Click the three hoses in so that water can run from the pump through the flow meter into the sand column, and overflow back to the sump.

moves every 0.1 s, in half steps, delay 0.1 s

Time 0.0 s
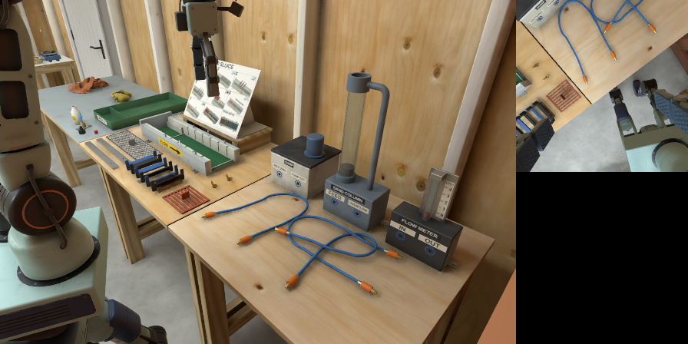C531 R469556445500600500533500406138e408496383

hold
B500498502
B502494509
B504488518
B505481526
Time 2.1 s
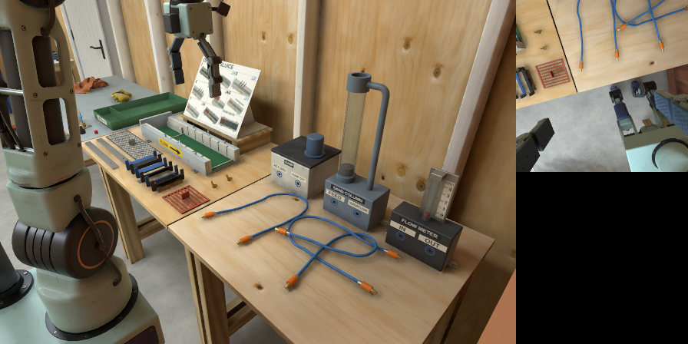C531 R463556440500600500567500426138e431496359

hold
R517516492501508498460
R536534483503516497460
R555550471503524497460
R565560466503528495460
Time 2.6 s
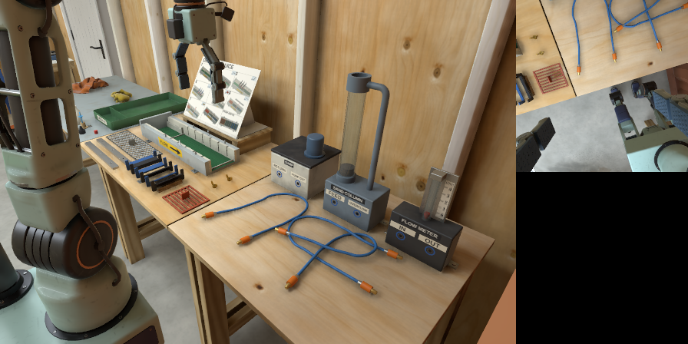C531 R469561438502600502561500421127e431495357

R569566465504532493460
R569566465504532493460
R571566465504532493460
R571566465502530492463
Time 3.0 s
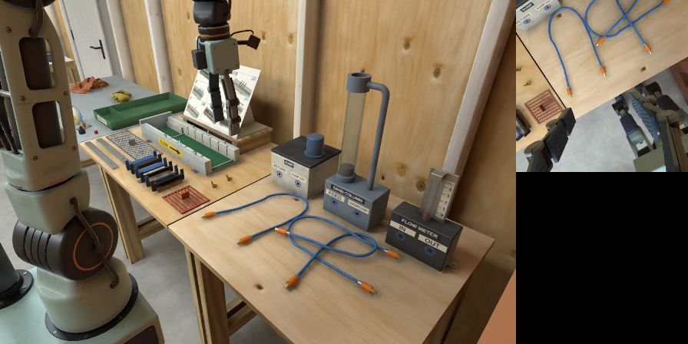C531 R484575430506600503540501409070e432495355

R570566463502530492500
R569566465502532492500
R572566463500532492500
R571566465500532492500
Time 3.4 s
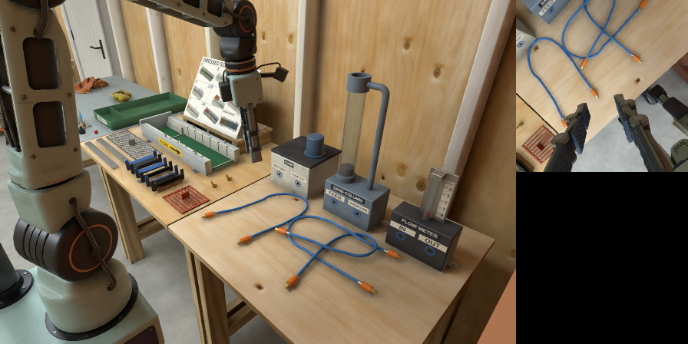C531 R500590422512599502517500401041e436496359

R569566465501532490500
R569566465501532490500
R569566465500530492500
R571566465498530491500
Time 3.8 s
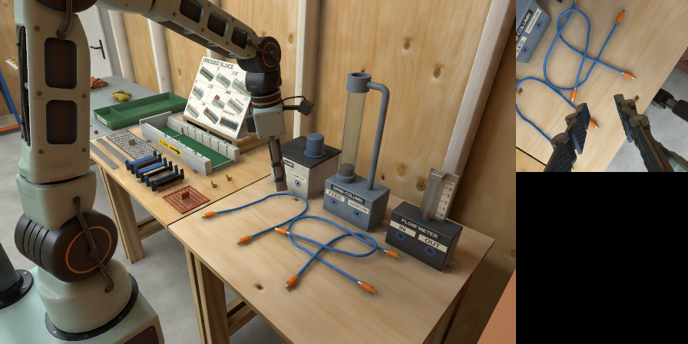C531 R516605415518598499493500400041e443498367

R571566465498532491500
R571564465498532491500
R572566463498532491500
R571566465498532491500
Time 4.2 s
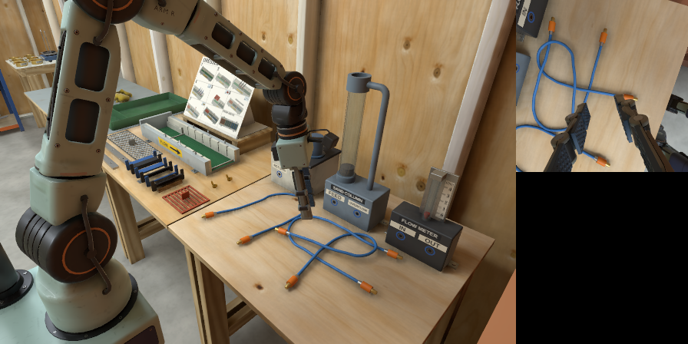C531 R532620407522597492469500405041e454505377

R571566465498532491500
R572566463496532493500
R572566463496532493500
R569566467496530493500
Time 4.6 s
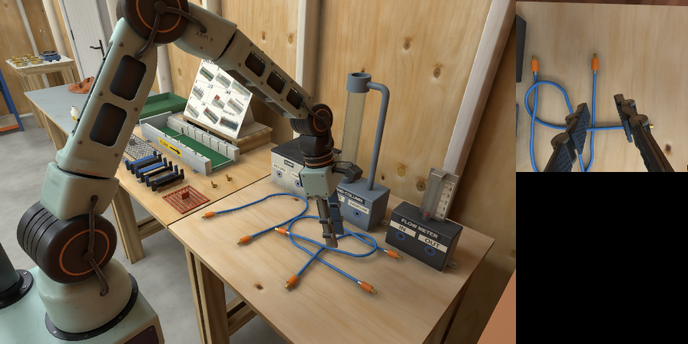C531 R547634399524596484447499415041e467516388

R562560469496526493500
R552548475498522493500
R538534483499516496500
R526524488499512496500
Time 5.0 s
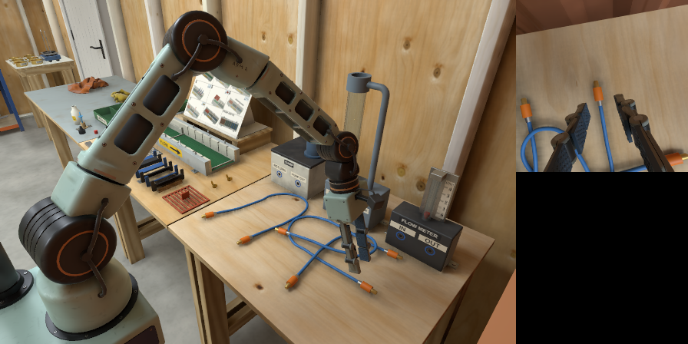C531 R560646392524594477431500427041e477527394

R516514494
hold
R500498500500500500500
hold
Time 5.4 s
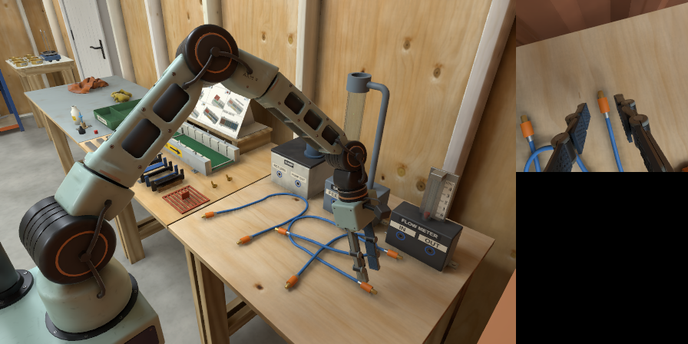C531 R563649391524594476428500430041e478529395

hold
R501520502
R501540502500498500500
R502548501
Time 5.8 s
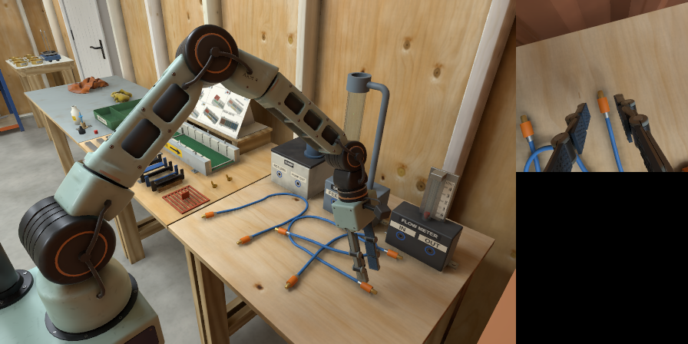C531 R563652391524594476428500430041e480532396

R500542500
R500534500
R500524500
R500512500
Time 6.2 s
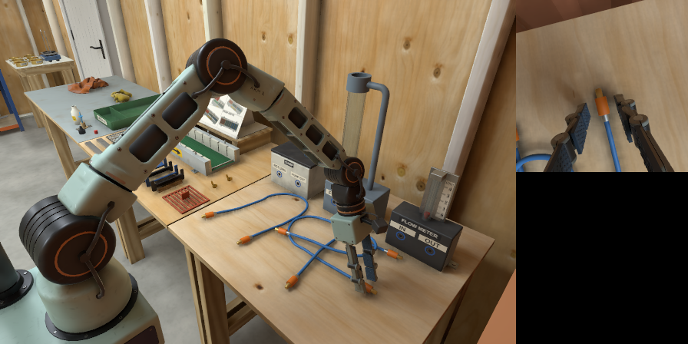C531 R563660391524594476429500430041e482536398

hold
hold
R500500500500500500460
hold
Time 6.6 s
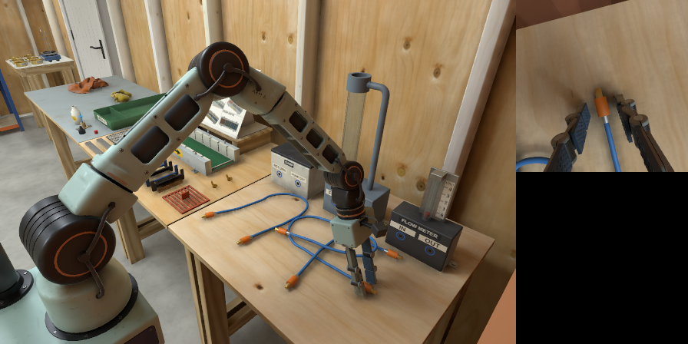C531 R563661391524594476429500430040e483536398

hold
hold
hold
hold
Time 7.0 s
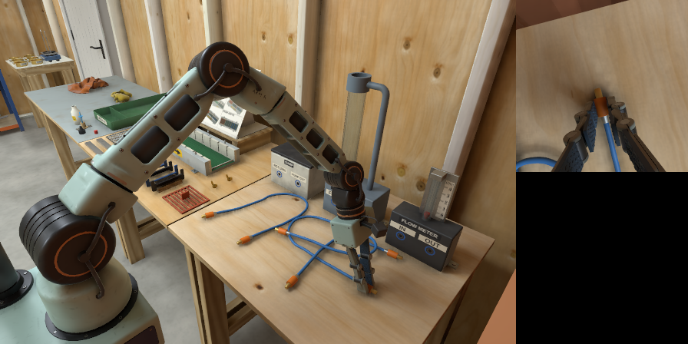C531 R563661391524594476429500430017e483536398

hold
hold
R500486500500494500500
R499470502500488500500
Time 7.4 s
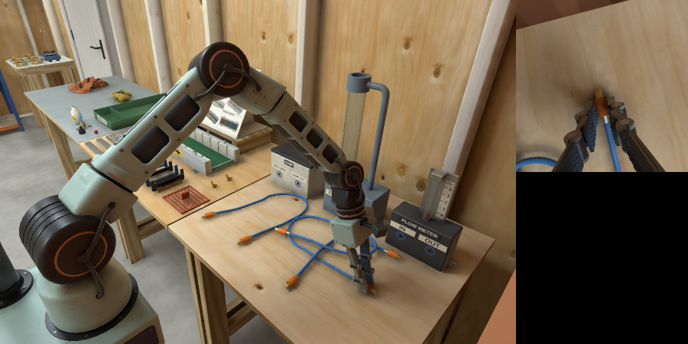C531 R563660391524594476430500429017e482536397

R499462502500478500500
R504464501500470500500
R509466498500466500500
R513466499500466500500
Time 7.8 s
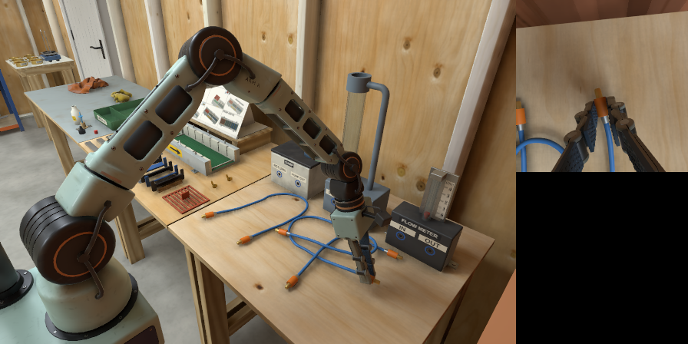C531 R564652392529594482446500416017e480528392

R520468501500464500500
R526474503500466500500
R531482502500466500500
R532488502500464500500
